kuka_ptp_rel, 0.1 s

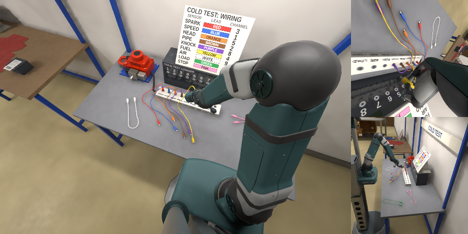R joints -34 23 132 -21 -105, 507 261 219, 89 -9 -44, -19 80 -56, 1, tips 19 34 106, 19 56 108, 6 45 63. Torso joints 747. Base. Head 21 61. Camera 1 196 840, 45 17 -88, 35 -94 0

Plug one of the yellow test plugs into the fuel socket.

PTP_REL {A1 0.62, A2 3.44, A3 -0.90, A4 -6.14, A5 3.96}
GRIP(0.0)
